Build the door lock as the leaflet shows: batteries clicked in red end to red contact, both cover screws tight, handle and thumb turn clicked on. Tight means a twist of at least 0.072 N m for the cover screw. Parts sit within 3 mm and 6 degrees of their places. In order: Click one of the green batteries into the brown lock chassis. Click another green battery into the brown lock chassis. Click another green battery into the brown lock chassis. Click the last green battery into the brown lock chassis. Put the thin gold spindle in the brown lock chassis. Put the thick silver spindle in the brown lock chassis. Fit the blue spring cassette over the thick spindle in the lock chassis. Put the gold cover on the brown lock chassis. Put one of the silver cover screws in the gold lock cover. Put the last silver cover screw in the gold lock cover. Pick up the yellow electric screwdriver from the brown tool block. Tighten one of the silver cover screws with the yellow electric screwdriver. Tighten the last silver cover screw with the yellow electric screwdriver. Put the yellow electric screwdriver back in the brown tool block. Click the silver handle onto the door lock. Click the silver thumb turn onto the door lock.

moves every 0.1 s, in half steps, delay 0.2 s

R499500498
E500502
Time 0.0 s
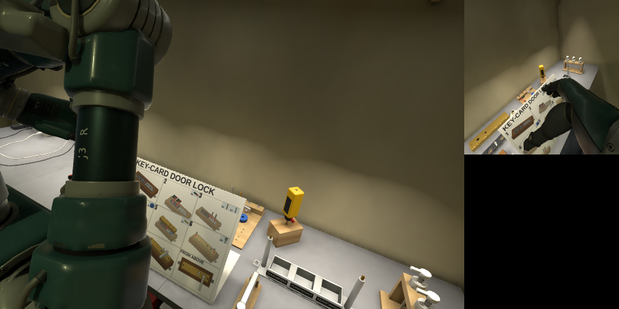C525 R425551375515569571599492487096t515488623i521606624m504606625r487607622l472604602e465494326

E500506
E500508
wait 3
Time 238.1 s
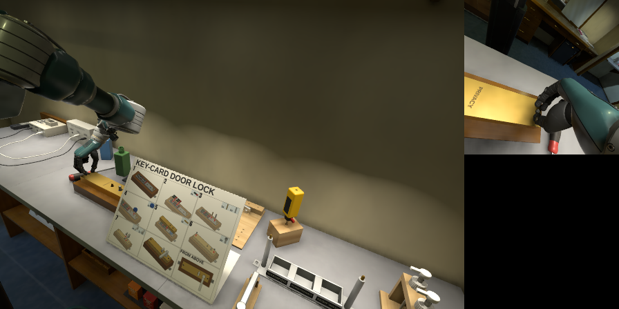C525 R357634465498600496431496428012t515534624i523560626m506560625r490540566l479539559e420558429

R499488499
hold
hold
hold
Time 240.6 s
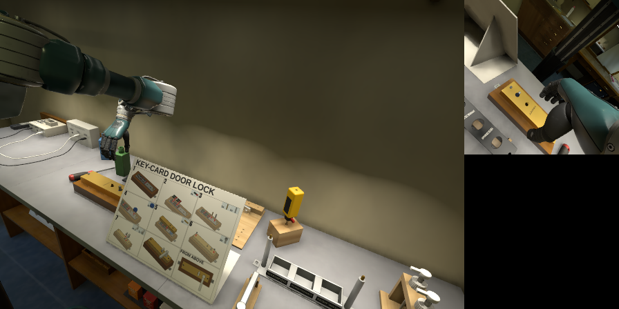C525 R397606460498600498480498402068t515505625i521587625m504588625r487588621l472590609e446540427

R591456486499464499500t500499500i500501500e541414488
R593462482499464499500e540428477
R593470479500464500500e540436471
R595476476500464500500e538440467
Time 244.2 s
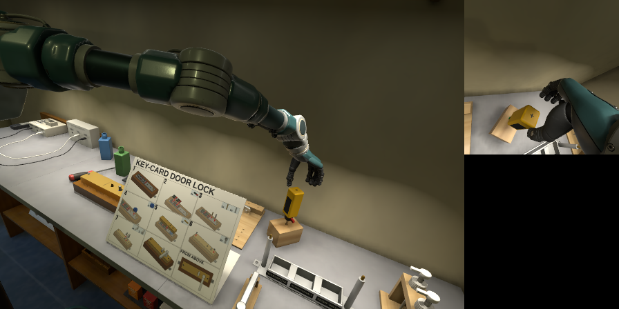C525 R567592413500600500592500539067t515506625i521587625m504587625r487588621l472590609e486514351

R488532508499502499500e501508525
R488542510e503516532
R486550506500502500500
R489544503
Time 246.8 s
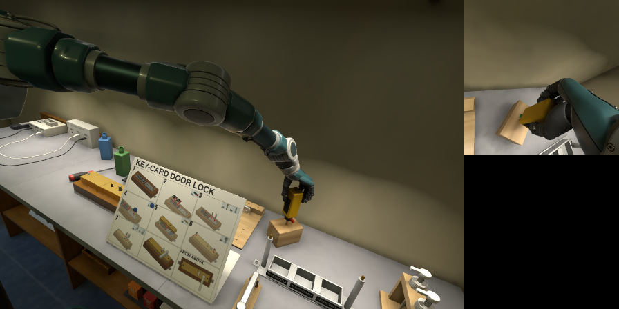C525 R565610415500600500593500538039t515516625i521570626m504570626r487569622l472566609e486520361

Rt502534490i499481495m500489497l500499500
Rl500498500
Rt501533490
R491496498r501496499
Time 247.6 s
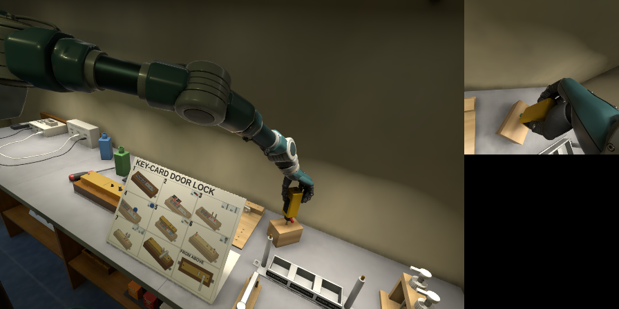C525 R565610415500600500593500538036t516519625i520570625m504569625r487569621l472565609e486519360

hold
R490492499
R490478499
R491460498
R491442498
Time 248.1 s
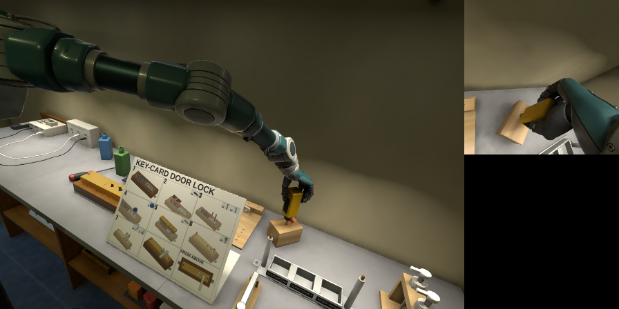C525 R565610415500600500593500538036t516519625i520570626m504570626r487569622l472565609e486519360

R493430499
R493430499t499533489
R493438499
R493452499
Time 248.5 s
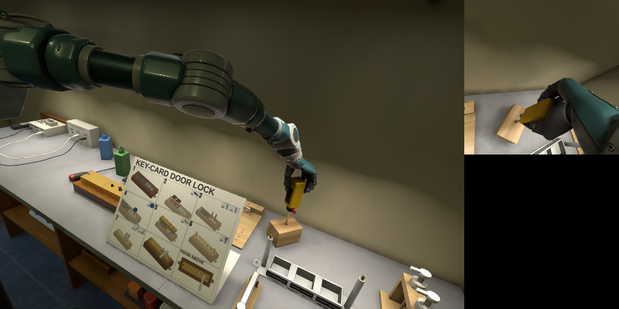C525 R565597415500600500593500538036t516519624i520570626m504570626r487569622l472565609e486515354

R494466500
R494482497
hold
hold
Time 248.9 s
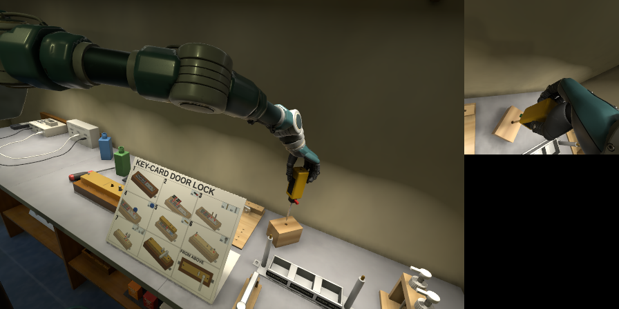C525 R564589415500600500593500538036t515519624i520570626m504570626r487569622l472565609e486512350

hold
hold
hold
R496498499
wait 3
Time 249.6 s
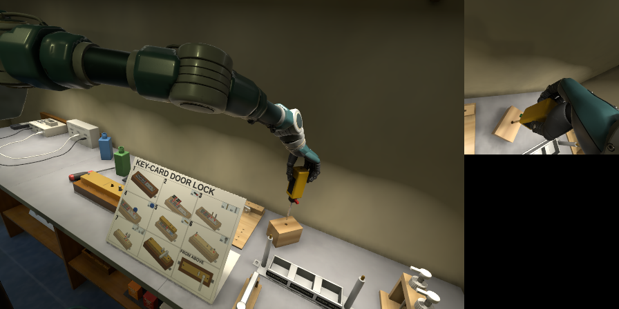C525 R565589415500600500593500538036t515519624i520570626m504570626r487569622l472565609e486512350

R475494512501504499500
R454494526501506499500
R434496539499508499500
R420498549500510500500
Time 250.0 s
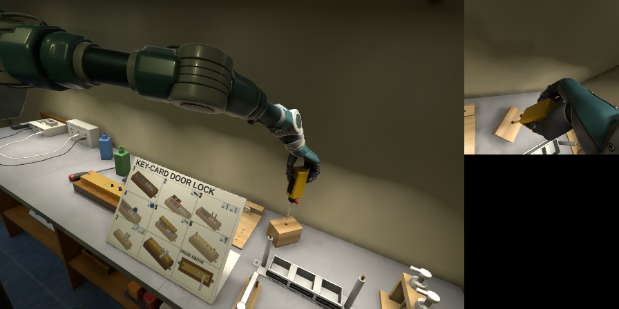C525 R563589416500600500593500537036t515519624i520570626m504570626r487569622l472565609e486512349

R410498556500512500500e501492520
R409498555500514500500e503488527
R407496556500514500500
R406496552499512501500
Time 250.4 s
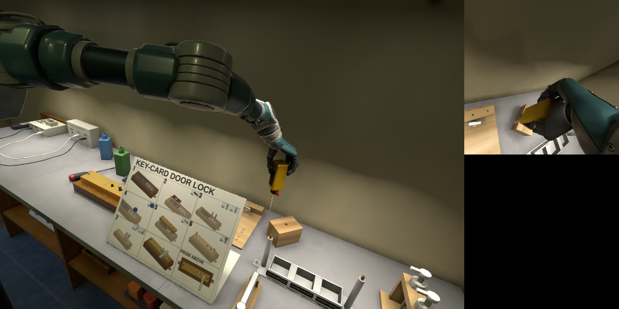C525 R547589426501600500595499530036t515519624i520570626m504570626r487569622l472565609e486510350

R404496551500514500500
R404498548500514500500
R403498546500514500500t499533490m501489496
R403496546500514500500e498492558
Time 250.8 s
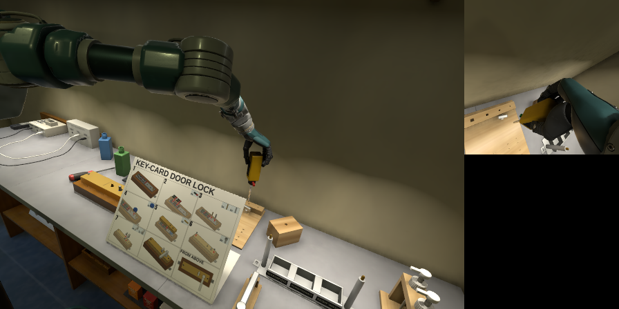C525 R528589438501600500598499519036t515519624i520570626m504570626r487569622l472565609e486509357

R401496545500514500500e496490564
R401496545499516501500e493494567
R401496545499516501500e489498571
R401496545500514500500e485500576
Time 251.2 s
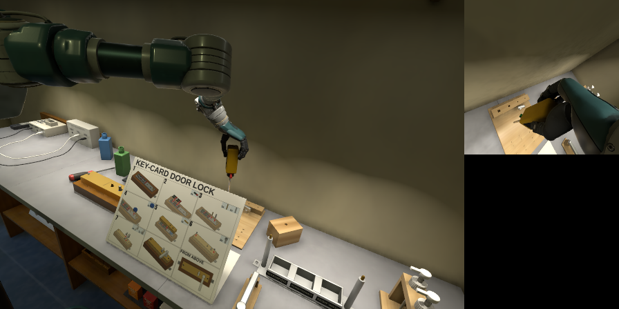C525 R507589448501600500600499509036t514519624i520570626m504570626r487570622l472565609e486508369

R401496542500516500500e479500579
R400498541501518501500
R400496535500524500500
R399494527500530500500
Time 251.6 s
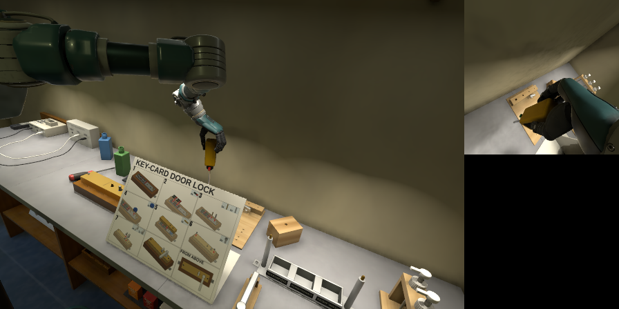C525 R486589458501600500600499497036t514519624i520570626m504570626r487570622l472565609e482507386

R404496518500532500500
R415496509500534500500t502533490i501481494
R425496502499536501500
R431494499499536501500
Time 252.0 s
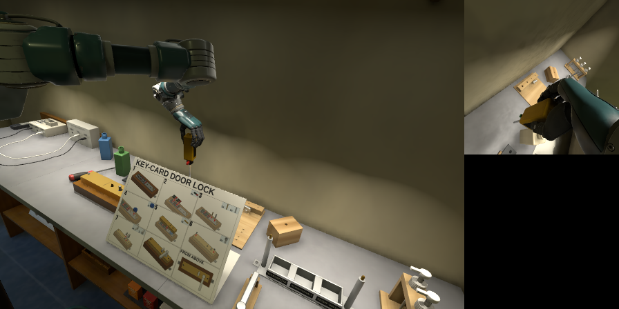C525 R465589464501600500597499476036t514519624i520570626m504570626r487570622l472565609e475510403

R435494497500536500500
R437494494500536500500e460464550
R443496488501538501500e465458541
R447492487503538500500e474480528
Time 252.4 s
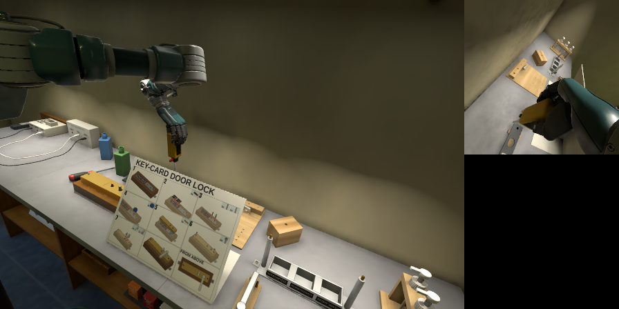C525 R450588464501600500587499450036t514519624i522569625m505570626r488570622l472565609e469513413

R454498476499536501500e482490516
R461494475500536500500e491492510
R463494472501536501500e500502500
R465496470500536503500
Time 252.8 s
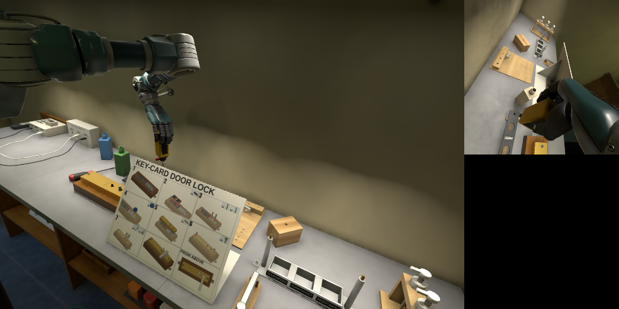C525 R438588461500600500569499428036t514519624i522569625m505570626r488570622l472565609e462506420

R463498469499536501500t503534490
R463494469500536500500
R463496469501536501500
R463496469500538503500
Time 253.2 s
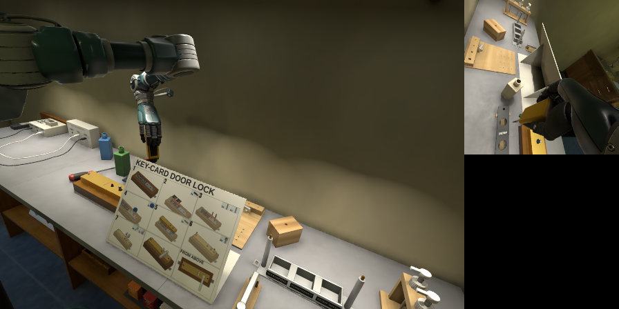C525 R431587455500600500547500412036t514519624i522569625m505570626r488570622l472565609e462508419

R463498469500538503500
R465498467499536501500
R463496469499536501500
R463496469500536500500
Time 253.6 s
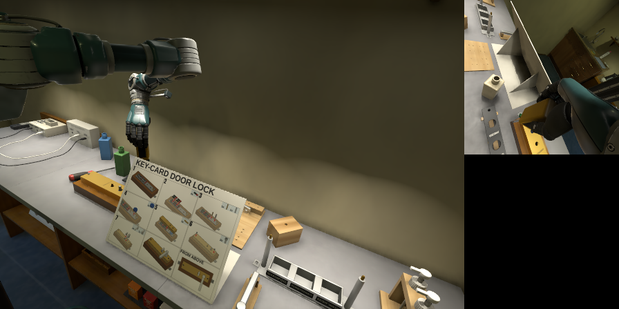C525 R424587448499600500520501402036t515518624i522569625m505570626r488570622l472565609e465510417

R463496469501536501500
R465496470500536503500
R468496473500534503500
R471498476499528501500
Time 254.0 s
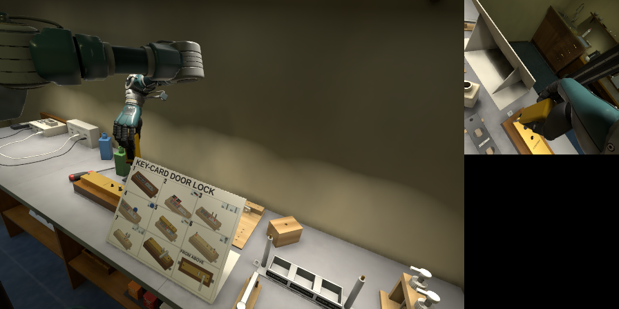C525 R416587441499600501493500400036t515518624i522569625m505570626r488570622l472565609e467511414

R477498481499522501500
R482496487501514501500e508512486
R490496493501506501500e507512490
R496498496t504534490i498482494e501502499
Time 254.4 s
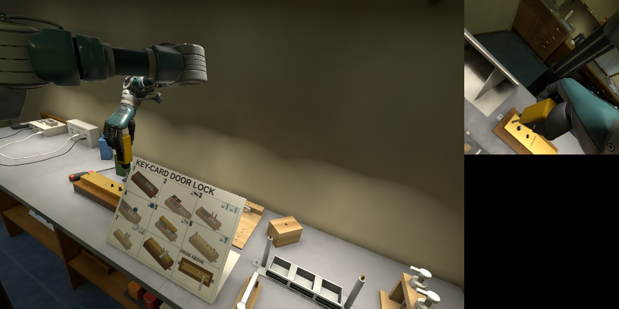C525 R411587436498600500472499404036t515518624i522569625m505570626r488570622l472565609e470512411

Re499496499
R496496499500500500500
hold
R497502497
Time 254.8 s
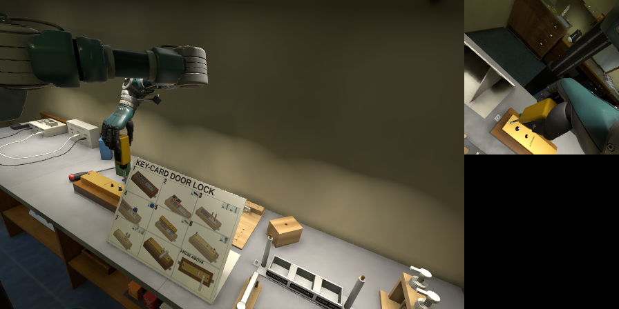C525 R410586436497600501469500405036t517519625i520570625m504569625r488569622l472565609e471513410

R498510496503500500500
R498522493506500503500t501534490i500481494r500495499
R498522493
R498516496
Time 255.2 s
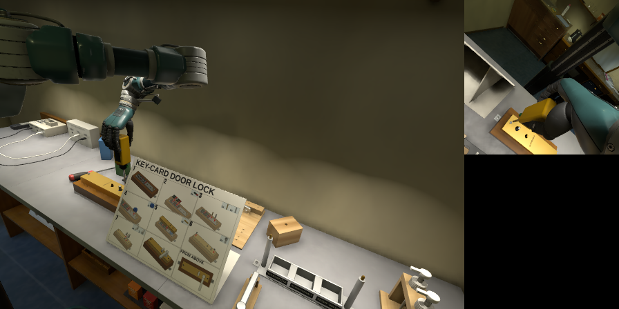C525 R410588435497600501469500405036t517519625i520570625m504569625r488568622l472565609e471514409

hold
R496500499
R496498499t500534489
hold
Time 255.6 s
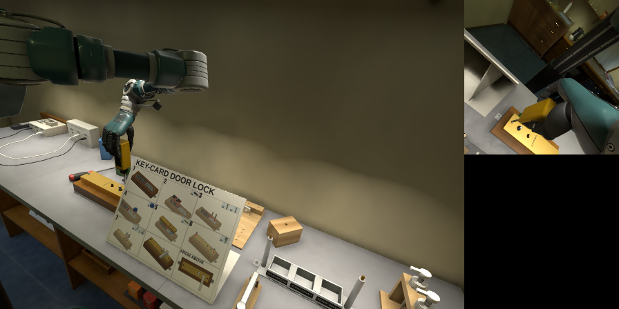C525 R410592435496600503469502405036t517518625i521570625m504569625r487568622l472565609e471516408

hold
hold
R499498499
R500498500t499534490
hold
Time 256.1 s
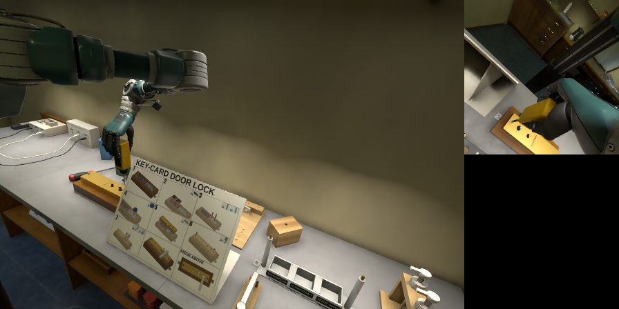C525 R410592435496600503469502405036t516518624i521570625m504569625r487568622l472565609e471516408

hold
hold
R497500497500502500500
R497502497
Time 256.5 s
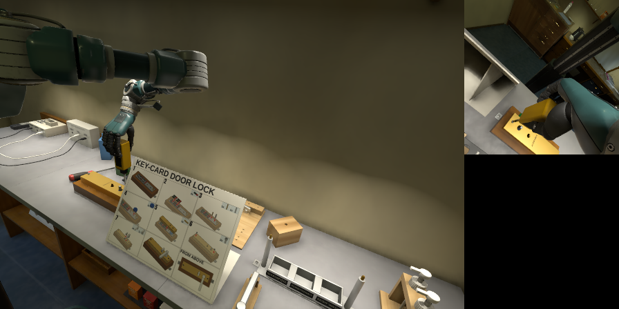C525 R410592435496600503469502405036t515518625i521569625m504569625r487568622l472565609e471516408

R499506499
R497506500
R497506500500502500500
hold
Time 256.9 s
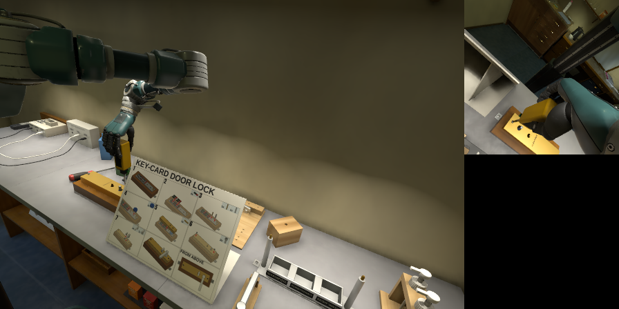C525 R410592435496600503468502405036t515518625i521569625m504569625r487568622l472565609e472516408

hold
hold
R496506499499502499500
hold
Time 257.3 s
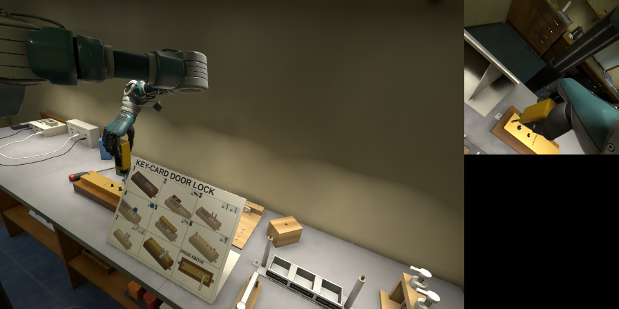C525 R410592435496600503467502406036t515518625i521569625m504569625r487568622l472565609e472516408

R499506499500502500500
hold
R496506496501502499500
hold
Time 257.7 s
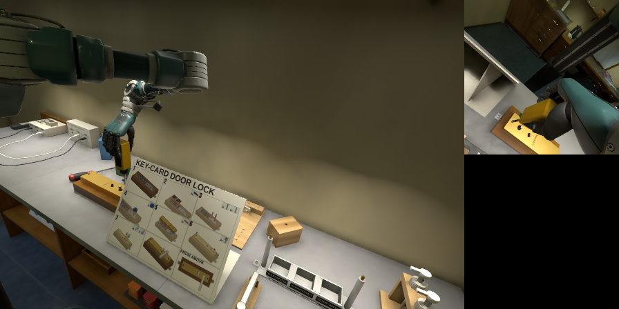C525 R410593435496600503466501406036t515518625i521569625m504569625r487568622l472565609e472516408

R497506497500502500500
hold
hold
R497506500499502499500
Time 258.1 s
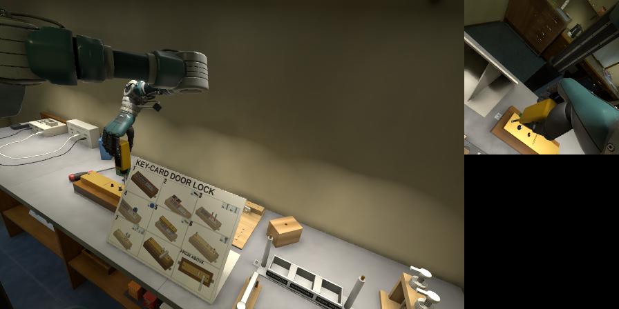C525 R410593435496600504465502406036t515518625i521569625m504569625r487568622l472565609e472516408

Rt501534490i499482495r501494498
hold
R497506497500502500500
hold
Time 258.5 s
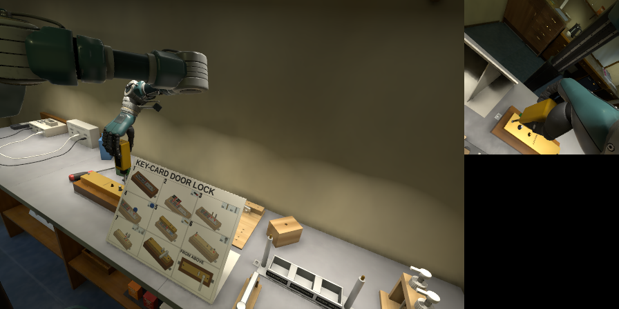C525 R410593435496600503464502407036t515518625i520569625m504569625r488568621l472565609e472516408

hold
R500506497500502500500
hold
R497506497
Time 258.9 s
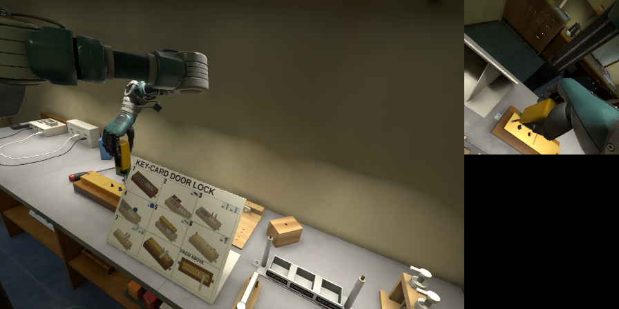C525 R410593435496600503463502407036t515518625i520569625m504569625r488568621l472565609e472517407

hold
R494506500499502499500
hold
R497506497500502500500
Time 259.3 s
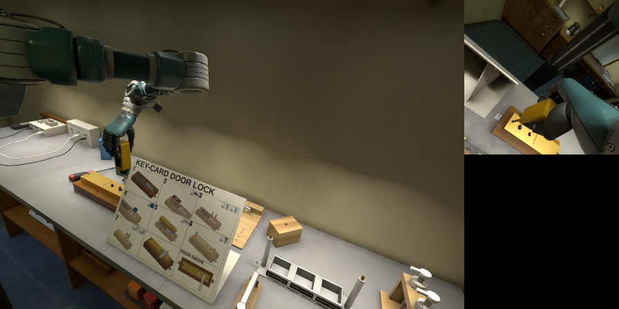C525 R410593435496600503463502407036t515518625i520569625m504569625r488568621l472565609e472517407

hold
hold
R497506497500502500500
hold
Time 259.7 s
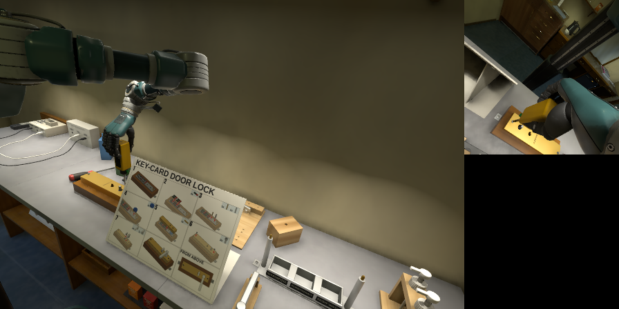C525 R410593435496600503461502408036t515518625i520569625m504569625r488568621l472565609e472517407

hold
hold
R497506497500502500500
hold
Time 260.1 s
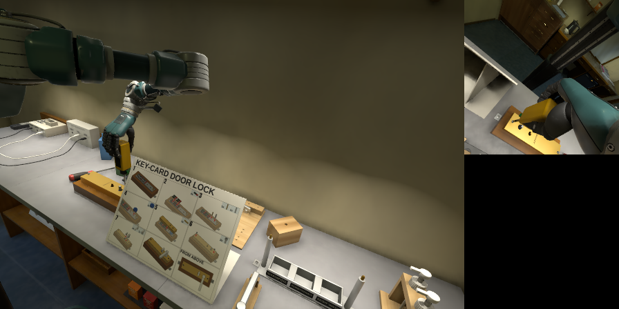C525 R410593435496600504461502408036t515518625i520569625m504569625r488568621l472565609e472517407

hold
R494506500499502499500
hold
R497506497500502500500
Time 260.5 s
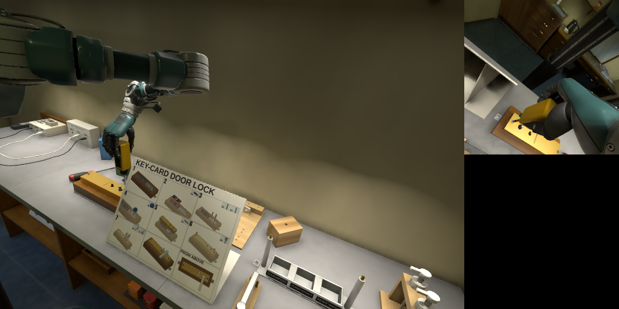C525 R410593435496600504460502408036t515518625i520569625m504569625r488568621l472565609e473517406

hold
hold
hold
R496506499500502500500
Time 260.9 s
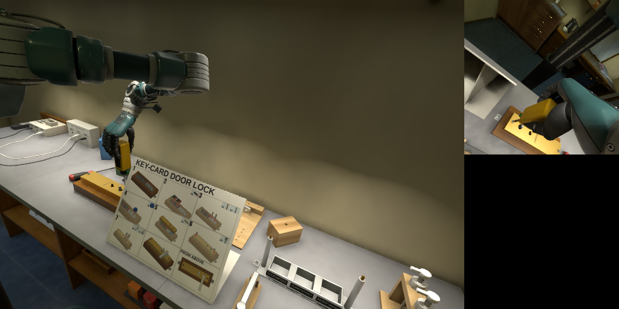C525 R410593435496600504459502409036t515518625i520569625m504569625r488568621l472565609e473517406

hold
hold
hold
hold
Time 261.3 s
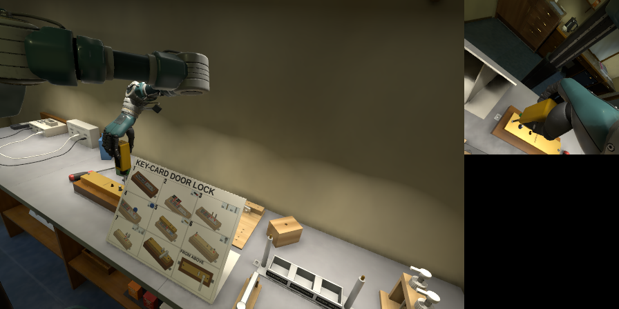C525 R410593435496600504458502409036t515518625i520569625m504569625r488568621l472565609e473517406

hold
hold
hold
hold
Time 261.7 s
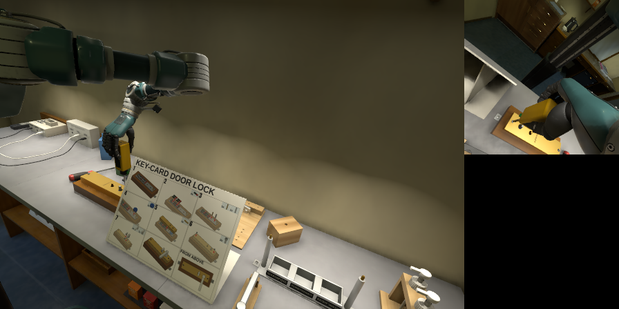C525 R410593435496600504458502409036t515518625i520569625m504569625r488568621l472565609e473517406

R497506497500502500500
hold
Rt506535490i500485496m500491497r500494498
R494504500499504499500t511536490i500487496
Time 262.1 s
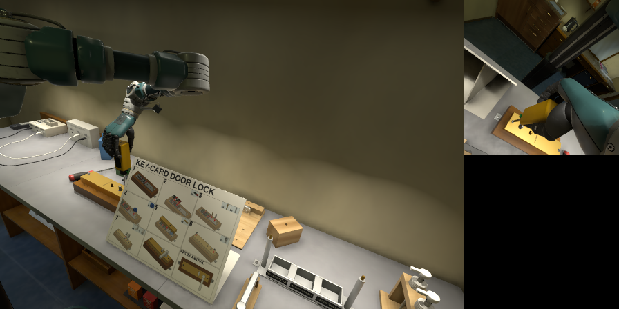C525 R410594435496600504458502409036t510517624i520567625m505569625r488570622l472565609e473517406

Rt515537490i500489497r500493498
R496498499500500500500t518537490i500490497r500493498
Rt520538489i499491497
R497498497
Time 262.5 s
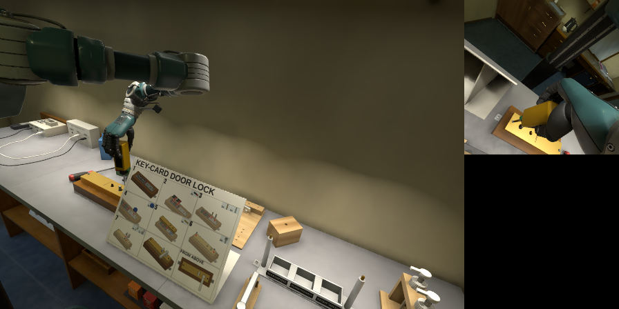C525 R410593435496600503459501409036t504516624i522564625m505569625r488573622l472565609e473517407

Rt521538489i499490497
hold
R497498494503502500500t522538489m499490497r499493498
R500498497501496501500t523538489
R499496499500488500500
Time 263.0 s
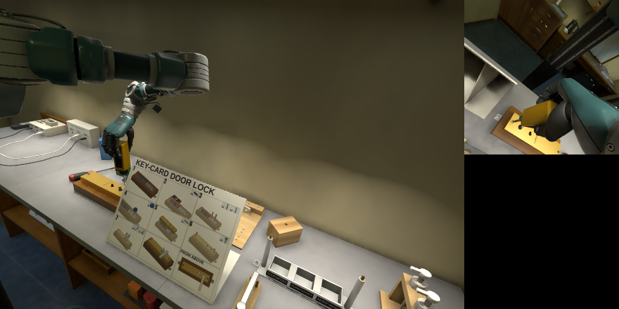C525 R410593435496600504461502408036t507516624i522565625m505569625r488573621l472565609e473517406

R500494500500480500500t523538488i498488496
R501492501500474500500
R501490501500470500500
R501488501500468500500t516536488i499484495
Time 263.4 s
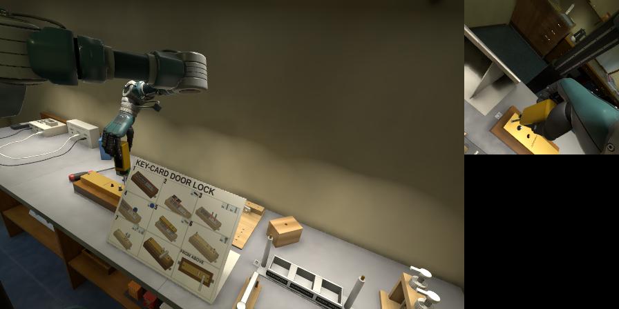C525 R410593435495600503474502404036t513517625i521568625m505570626r487572621l472565609e471517409

R501486501500470500500
R500484503500474500500t509534489i499481494m500489496
R497484500501482499500t497534489r501499501
R497484500501488499500
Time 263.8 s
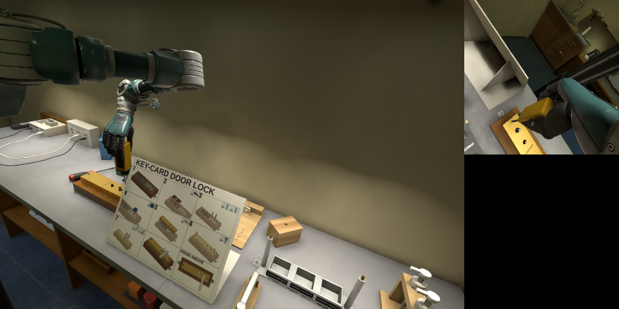C525 R411593436494600502499502400036t522520625i521571626m504569626r487568620l472565609e468516413

hold
Rt499533489r500497500
hold
hold
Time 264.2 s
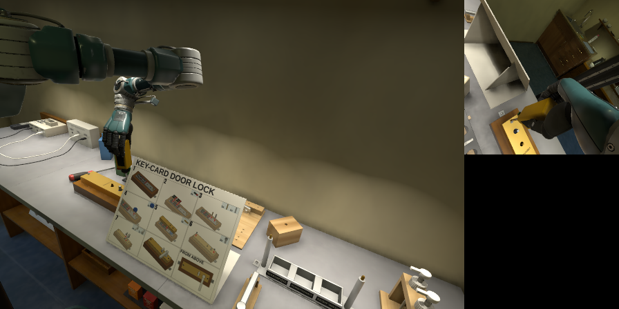C525 R411591436495600502506502400035t520520625i519571626m504570626r487568621l472565609e467515414

hold
R496496499t500533489r500496499
R492480500500502500500
R482466508499504499500
R457466517500512500500
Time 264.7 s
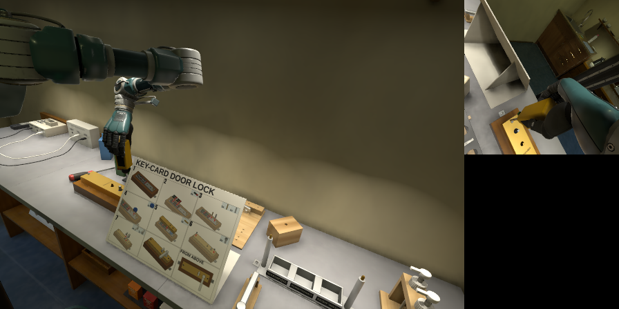C525 R411591436495600502506502400035t521520625i519571626m504570626r487567621l472565609e467514415

R429472530501522501500
R411480540501528501500t501533489e455502546
R403488546500530503500e445506550
R400494547500532503500e448508545
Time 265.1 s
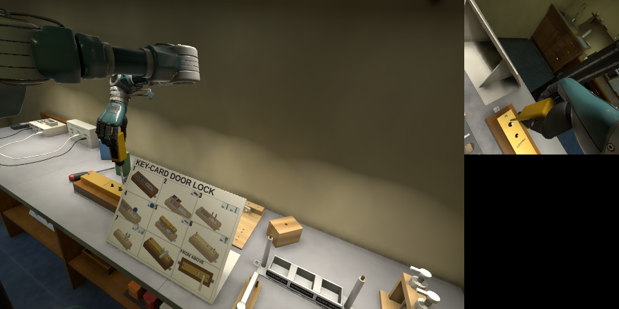C525 R403585440495600502497502400035t521520625i519571626m504569626r487567621l472565609e463513419

R400500544503532503500
R401504542503532503500
R404504545502532504500
R410508542502528504500
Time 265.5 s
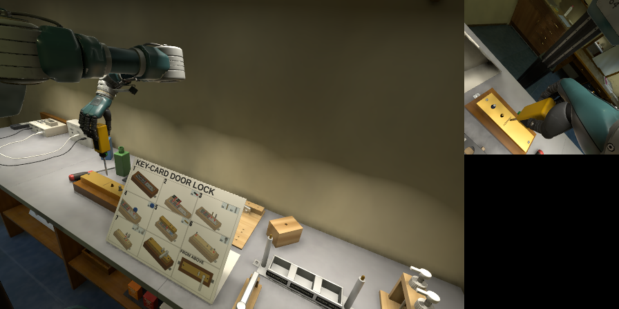C525 R381584450494600503474502403035t523520625i519571626m504569626r487566621l472565609e450515430

R421512536502524504500
R439510525503520503500
R461506516503514503500
R482502508
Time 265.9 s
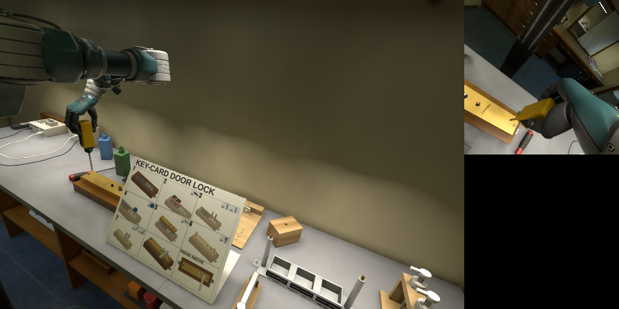C525 R361586460493600504452501412035t523520625i519571626m504569626r487566621l472565609e436520438

R496500502501502501500
R499498499
hold
hold
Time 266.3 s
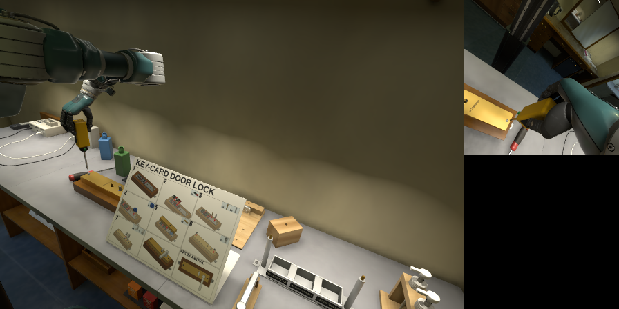C525 R357587462492600506448501414035t523520625i519571626m504569626r487566621l472565609e435521438

R499510499
R500520497
R498520496
R500514497
